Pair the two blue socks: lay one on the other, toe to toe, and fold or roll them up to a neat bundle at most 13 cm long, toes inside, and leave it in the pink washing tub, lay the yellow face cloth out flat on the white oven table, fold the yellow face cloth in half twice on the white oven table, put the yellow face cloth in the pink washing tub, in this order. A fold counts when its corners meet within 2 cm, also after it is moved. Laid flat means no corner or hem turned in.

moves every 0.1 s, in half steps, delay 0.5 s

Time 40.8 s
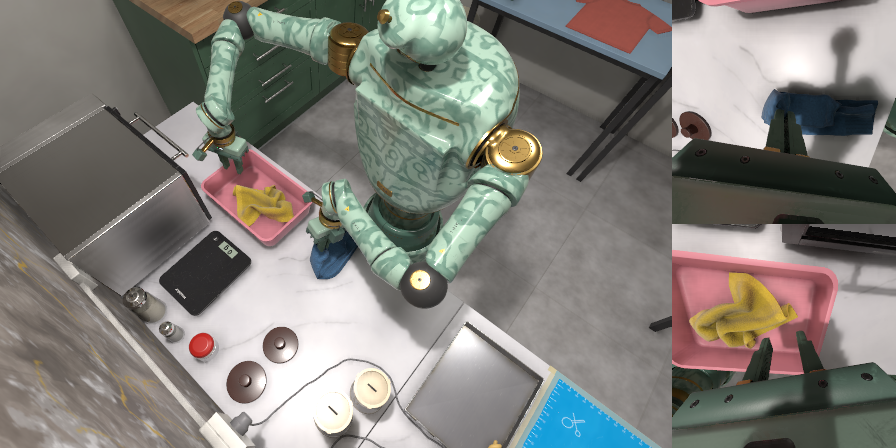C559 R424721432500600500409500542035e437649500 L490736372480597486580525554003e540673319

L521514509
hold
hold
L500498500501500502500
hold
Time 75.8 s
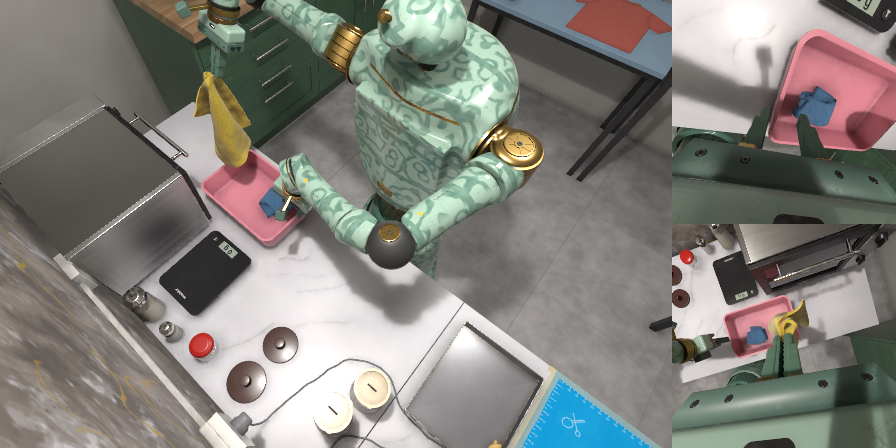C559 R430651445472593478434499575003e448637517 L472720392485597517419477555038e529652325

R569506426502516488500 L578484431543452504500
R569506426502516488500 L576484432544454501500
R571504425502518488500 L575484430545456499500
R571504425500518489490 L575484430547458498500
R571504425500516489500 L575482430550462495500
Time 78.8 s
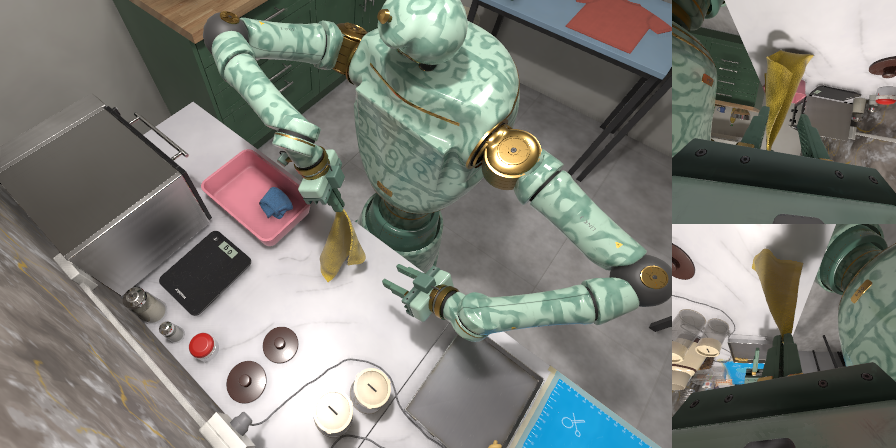C559 R500678368539591485534500594002e442618437 L529702337439550561429500430041e631652312

hold
hold
hold
hold
hold
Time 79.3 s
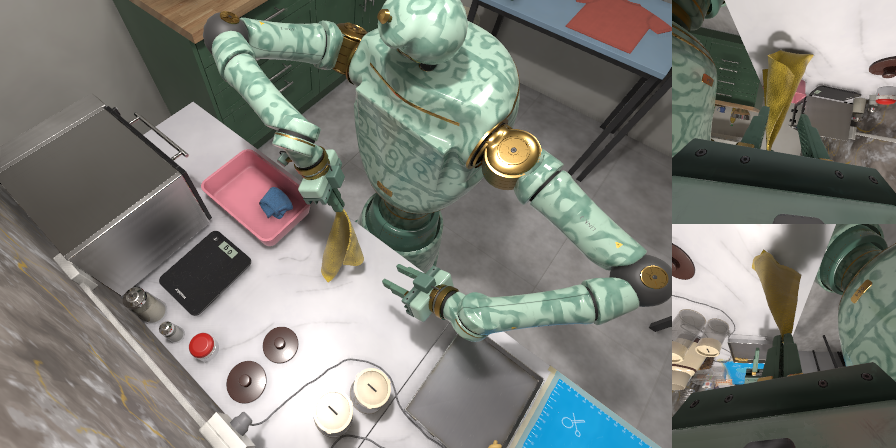C559 R500678368539591485534500594002e442618437 L529702337439550561429500430041e631652312

hold
hold
hold
hold
hold
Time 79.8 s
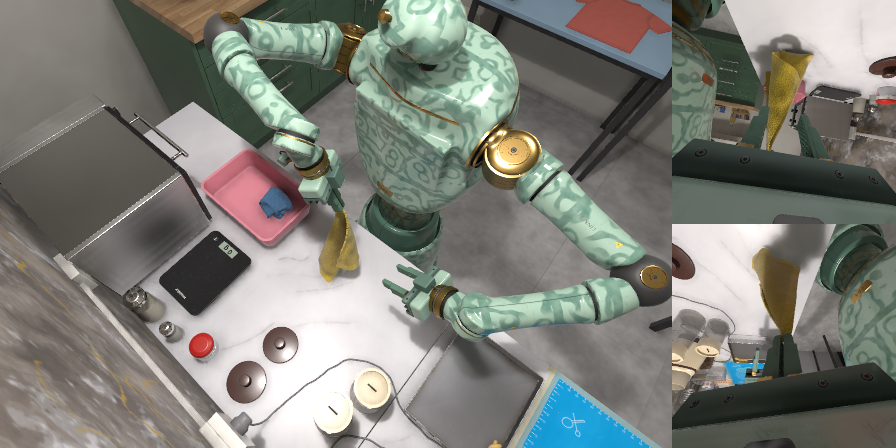C559 R500678368539591485534500594002e442618437 L529702337439550561429500430041e631652312

hold
hold
hold
hold
hold
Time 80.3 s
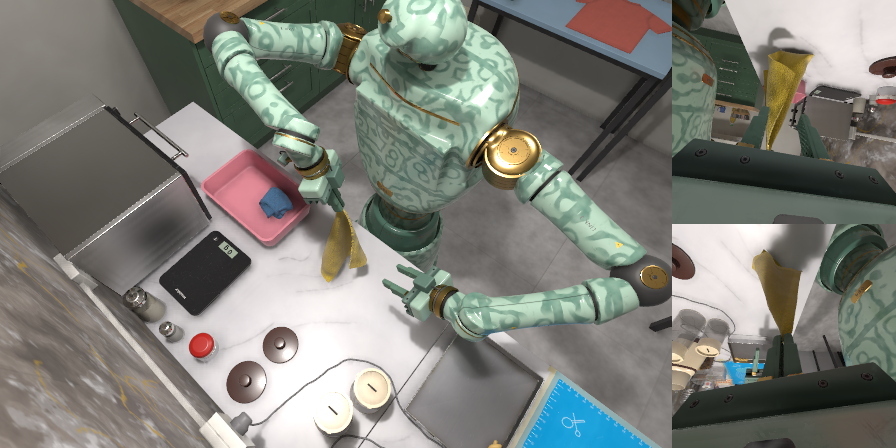C559 R500678368539591485534500594002e442618437 L529702337439550561429500430041e631652312

hold
hold
hold
hold
hold
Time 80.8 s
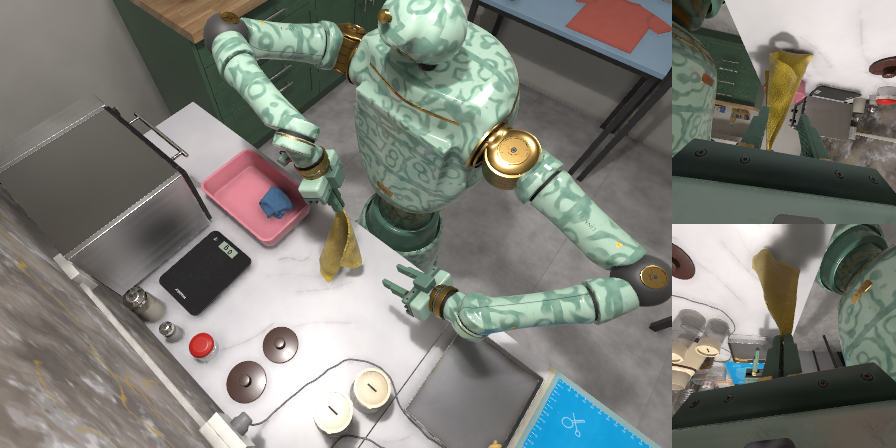C559 R500678368539591485534500594002e442618437 L529702337439550561429500430041e631652312

hold
hold
hold
hold
hold
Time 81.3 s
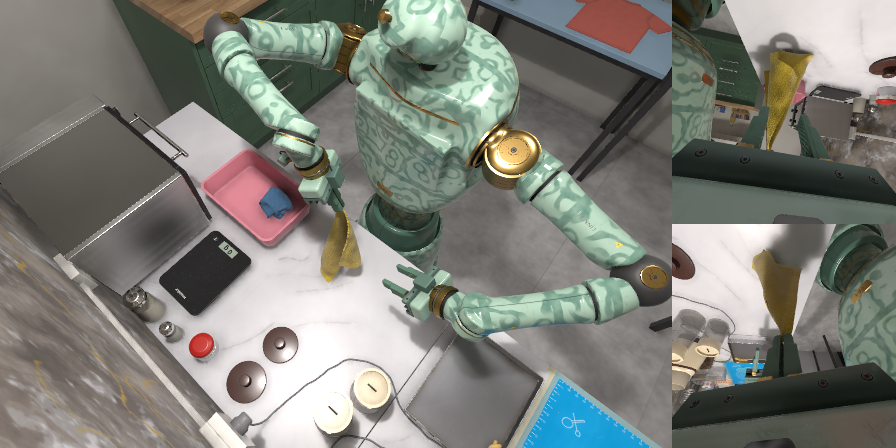C559 R500678368539591485534500594002e442618437 L529702337439550561429500430041e631652312

hold
hold
hold
hold
hold
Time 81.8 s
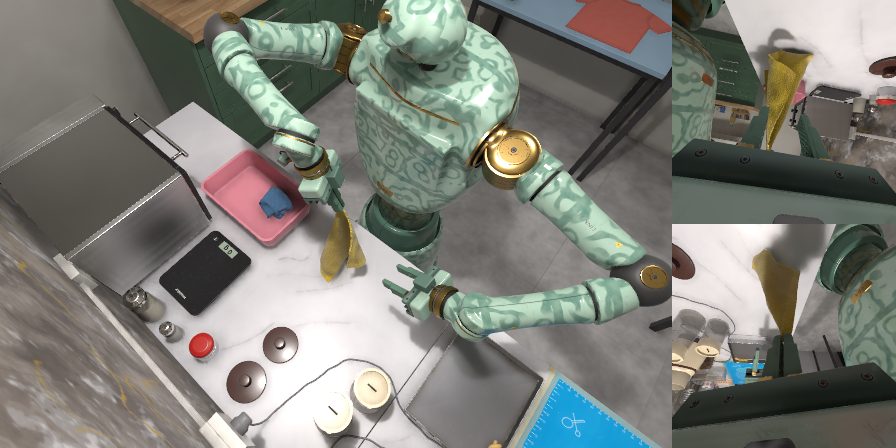C559 R500678368539591485534500594002e442618437 L529702337439550561429500430041e631652312

hold
hold
hold
hold
hold
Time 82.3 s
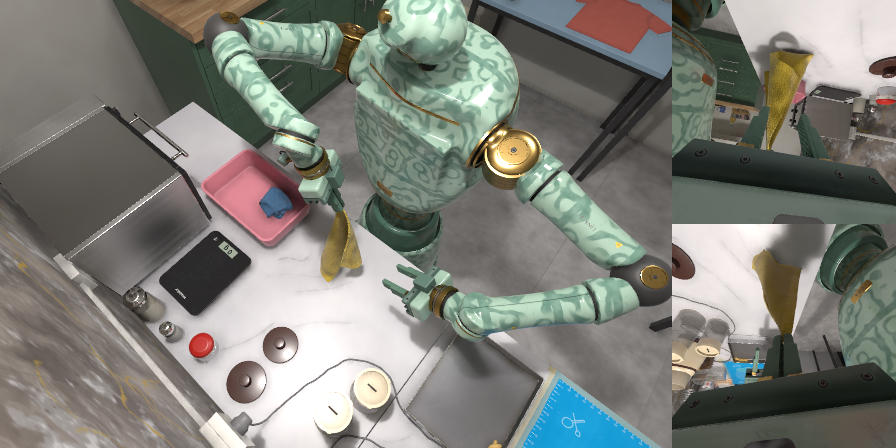C559 R500678368539591485534500594002e442618437 L529702337439550561429500430041e631652312

hold
hold
hold
hold
hold
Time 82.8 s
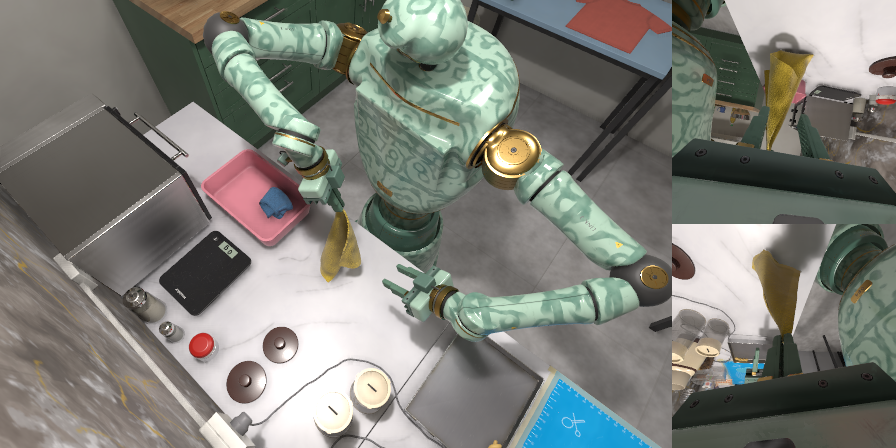C559 R500678368539591485534500594002e442618437 L529702337439550561429500430041e631652312

hold
hold
hold
hold
hold
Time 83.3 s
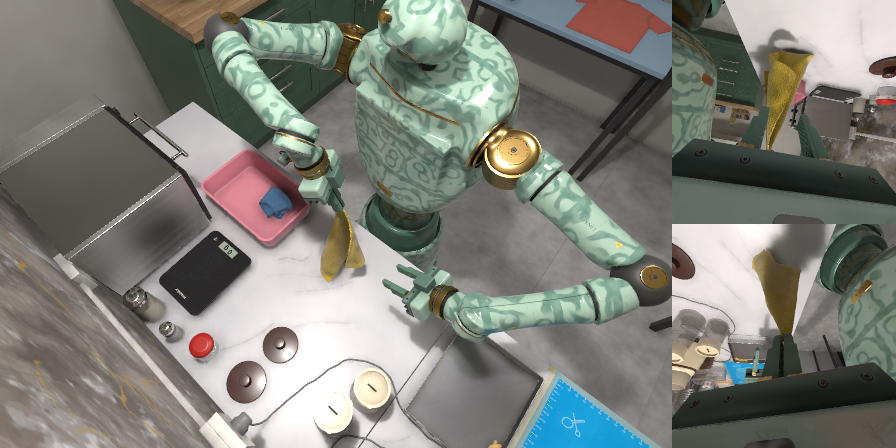C559 R500678368539591485534500594002e442618437 L529702337439550561429500430041e631652312

hold
hold
hold
hold
hold
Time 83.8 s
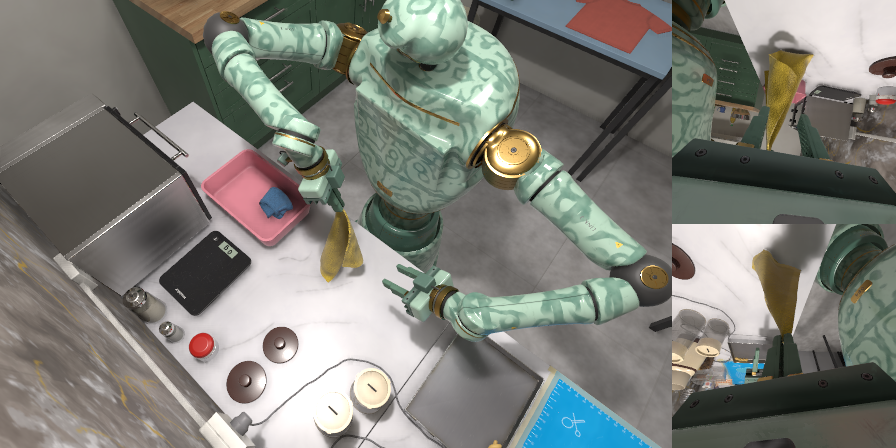C559 R500678368539591485534500594002e442618437 L529702337439550561429500430041e631652312

hold
hold
hold
hold
hold
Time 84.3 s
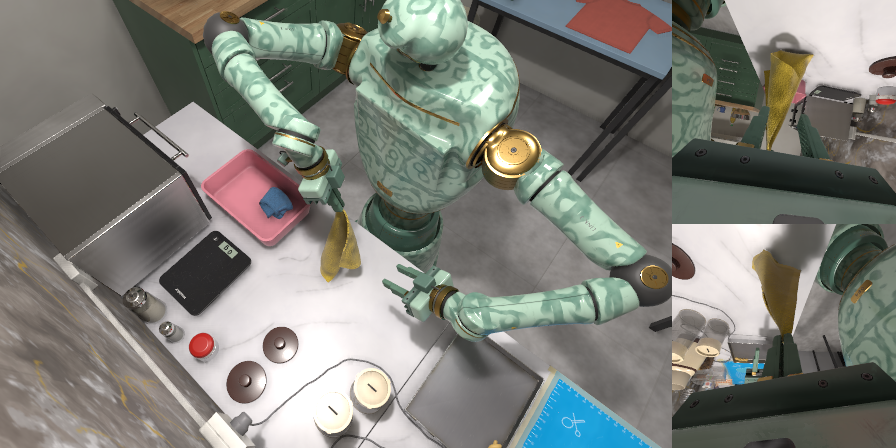C559 R500678368539591485534500594002e442618437 L529702337439550561429500430041e631652312

hold
hold
hold
R498488501500478504500
R494478500500456511500
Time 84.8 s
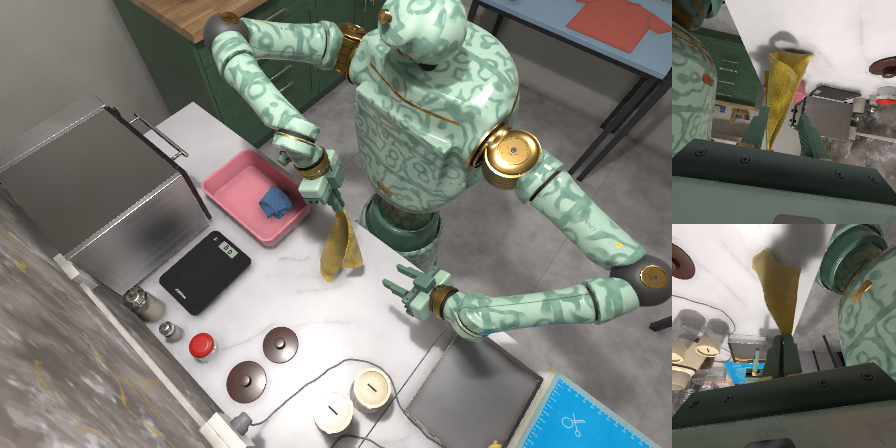C559 R500678368539591485534500594002e442618437 L529702337439550561429500430041e631652312

R492474497504448514500
R490472498504444514500
R491476499502440510500 L498502505501502502500
R492482501501438508500 L491508510500506500497
R491492499498440510500 L484518518500512500500
